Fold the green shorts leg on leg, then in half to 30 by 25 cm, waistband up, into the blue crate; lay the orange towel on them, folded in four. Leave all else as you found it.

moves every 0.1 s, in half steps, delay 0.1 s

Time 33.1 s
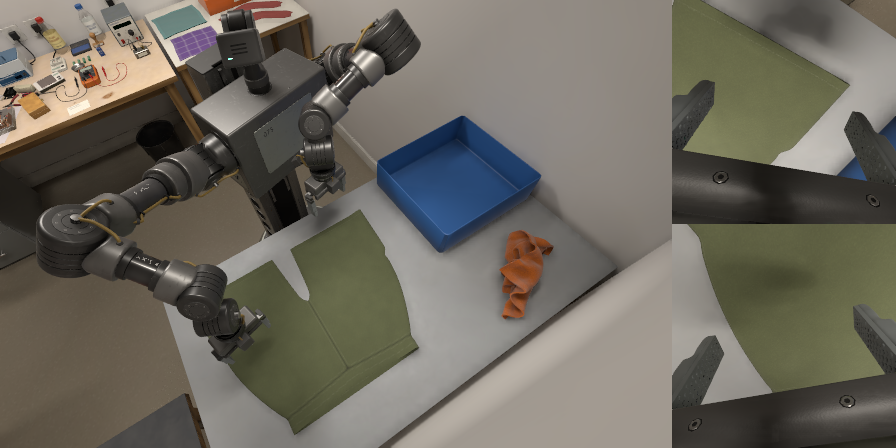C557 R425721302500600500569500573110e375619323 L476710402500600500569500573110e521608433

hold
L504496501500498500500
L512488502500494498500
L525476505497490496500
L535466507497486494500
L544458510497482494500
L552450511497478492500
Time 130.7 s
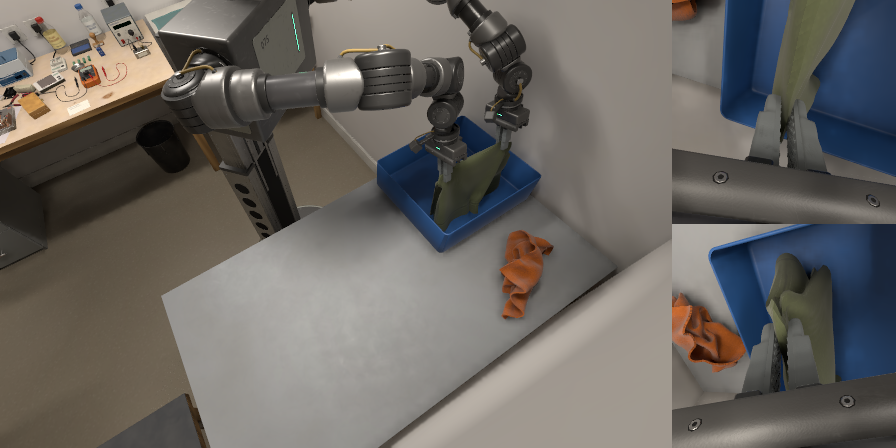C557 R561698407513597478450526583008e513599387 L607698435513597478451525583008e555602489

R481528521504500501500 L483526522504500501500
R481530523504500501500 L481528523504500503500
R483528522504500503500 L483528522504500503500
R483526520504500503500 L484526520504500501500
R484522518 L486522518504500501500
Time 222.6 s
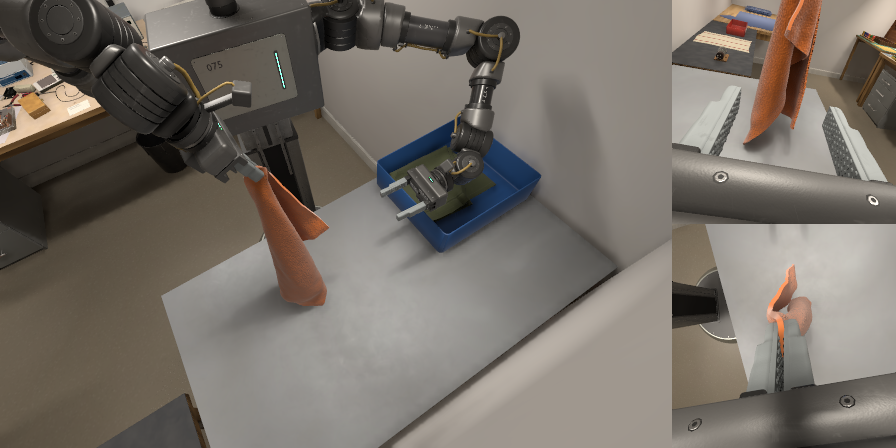C557 R457609345532593519551500414003e372540364 L518676371410506457457500590070e585628456

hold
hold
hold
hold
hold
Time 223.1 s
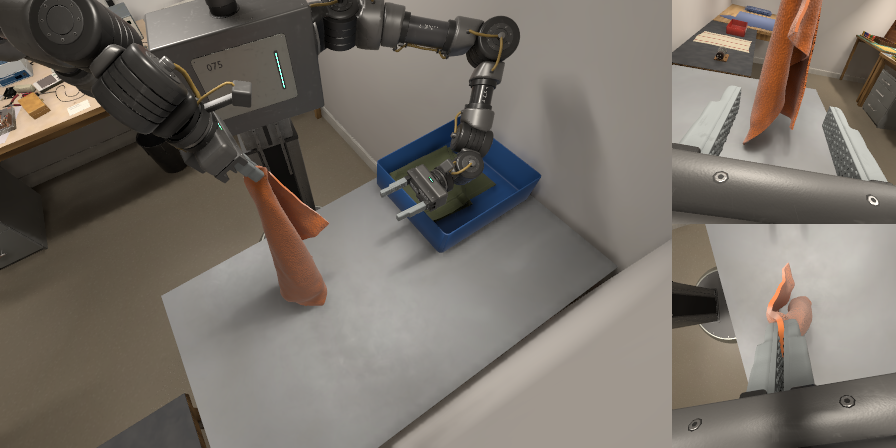C557 R457609345532593519551500414003e372540364 L518676371410506457457500590070e585628456

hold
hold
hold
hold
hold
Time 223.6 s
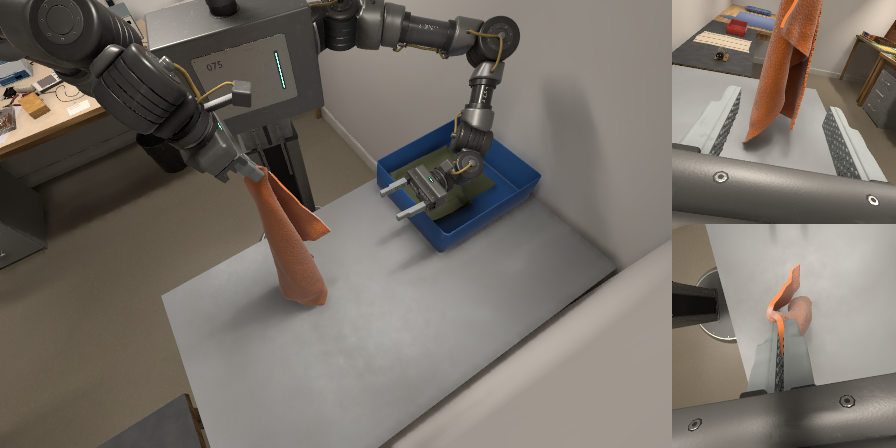C557 R457609345532593519551500414003e372540364 L518676371410506457457500590070e585628456

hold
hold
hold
L495496495
L489494491
L480490484500504500500
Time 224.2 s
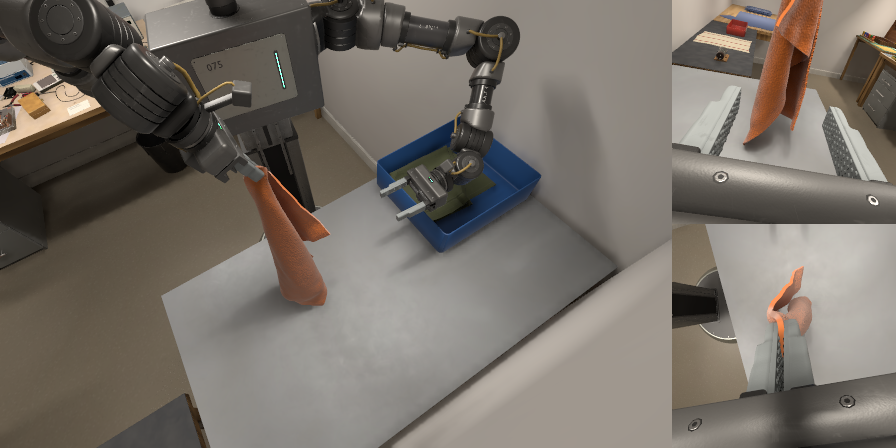C557 R457609345532593519551500414003e372540364 L517675371410507457457500590070e585628456

L473488479
L466484472500506500500
L460482469500506500500
L457480467500508500500
L457482467500508498500
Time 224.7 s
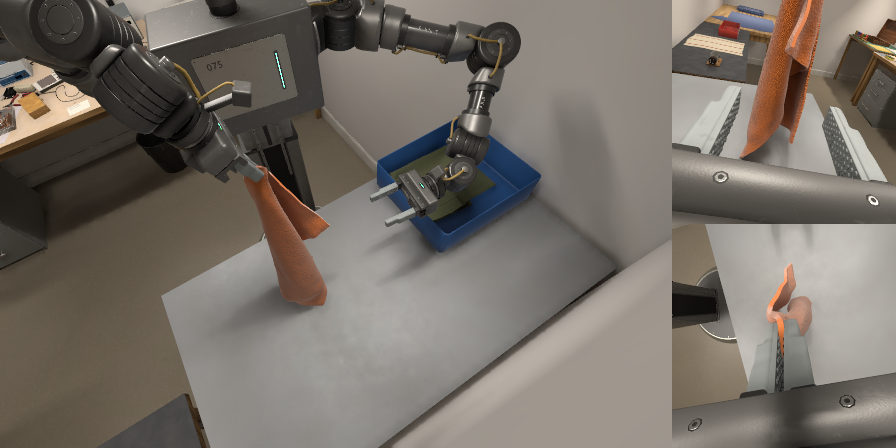C557 R457609345532593519551500414003e372540364 L511672366408506460460500592070e584628449

L457482467500508498500
L457482467500508500500
L457480467500508500500
L459480467500508500500e483492450
L462482471500506500500
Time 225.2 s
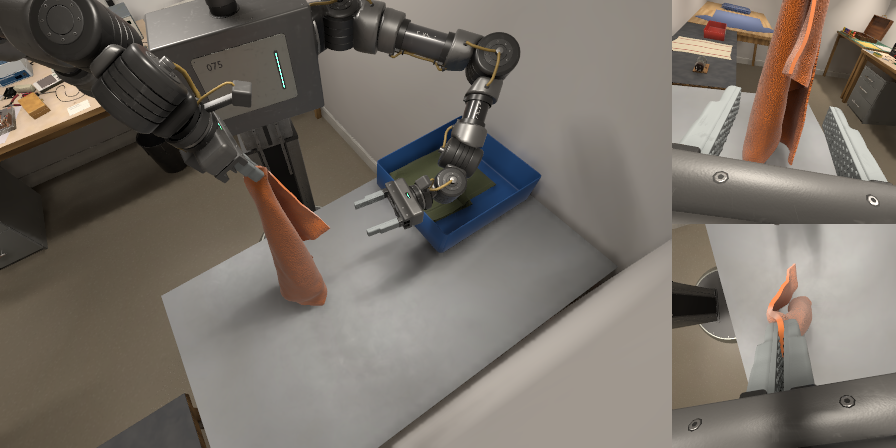C557 R457609345532593519551500414003e372540364 L499667357406507468468500595070e581628438

L469486476500504500500
L475490481500504500500
L484492486
L491496493
hold
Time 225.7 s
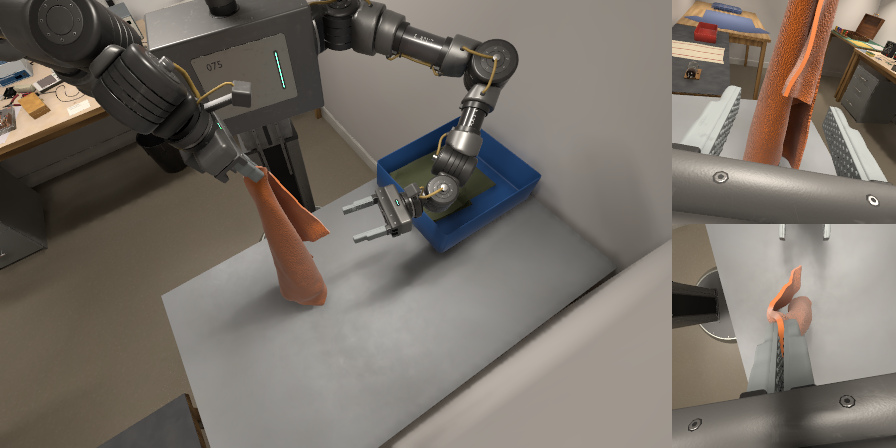C557 R457609345532593519551500414003e372540364 L492665352404507471471500596070e578627429

hold
hold
hold
hold
hold
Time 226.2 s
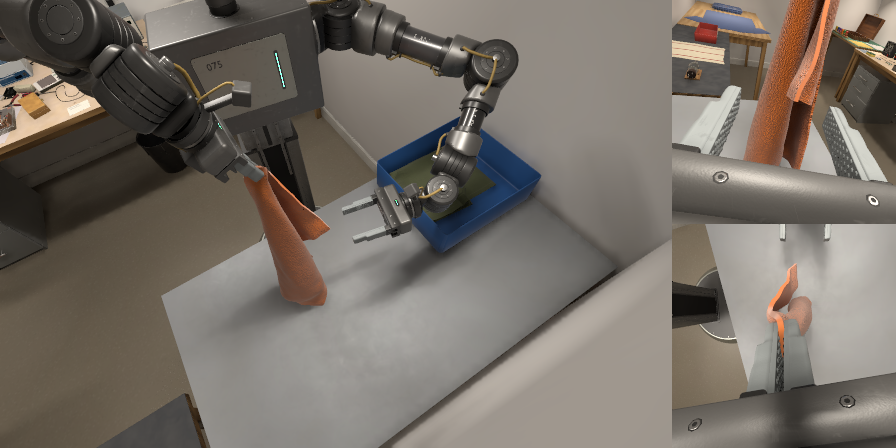C557 R457609345532593519551500414003e372540364 L492664352404507471471500596070e577627429

hold
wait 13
L494500499500500500490
L486500498
L475500497
L469500494
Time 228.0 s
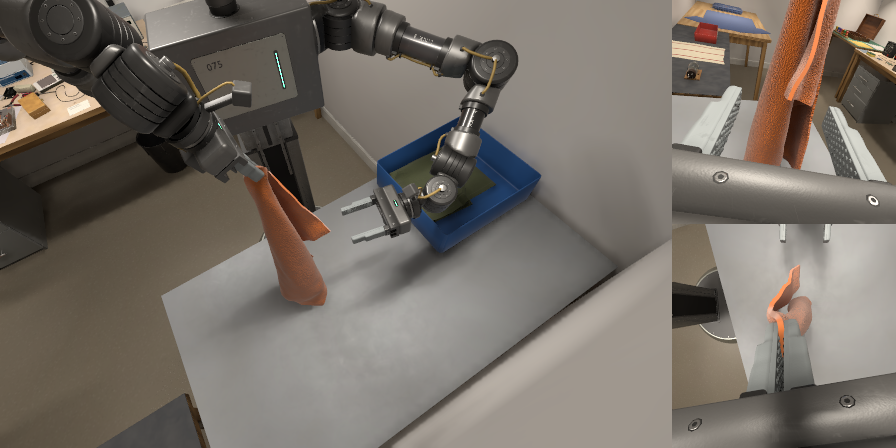C557 R457609345532593519551500414003e372540364 L492665351405507471471500596069e577627429

L461500493
L457500492
L455500492
L457500492
L459502493
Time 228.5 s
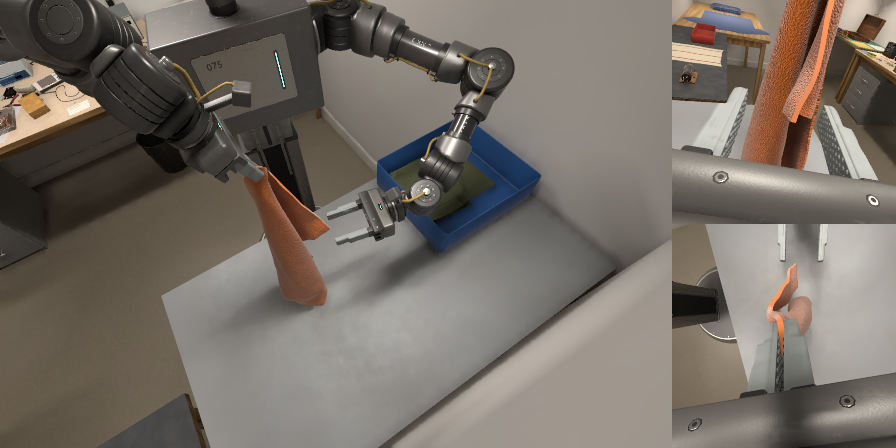C557 R457609345532593519551500414003e372540364 L482665350404507471471500596060e574629424

L463502495
L471500496
L481500496
L490500497
hold
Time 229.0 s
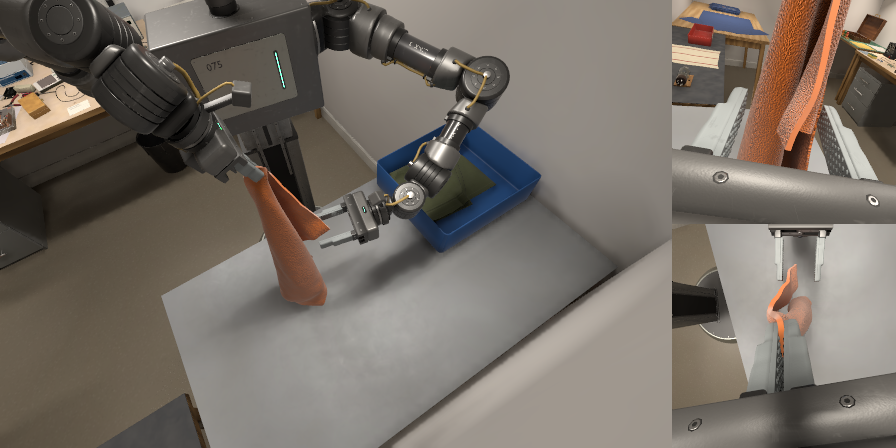C557 R457609345532593519551500414003e372540364 L474665348404507471471500596060e571630419

hold
hold
L500500502500500500470
hold
hold
hold
